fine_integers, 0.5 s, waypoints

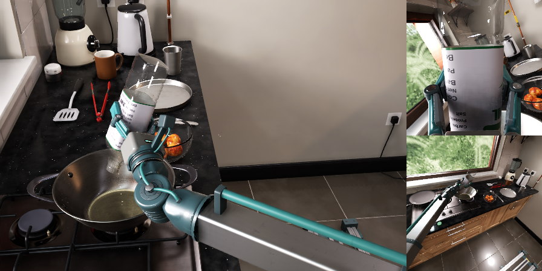R 892 861 289, 93 22 28, 32 -85 -42, 59. Camera 47 795 751, 84 -9 -53, -10 -99 0
89202,86142,28929,-16049,1843,-20330,5918

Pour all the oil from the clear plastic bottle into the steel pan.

89201,86138,28944,-16047,1843,-20331,5608
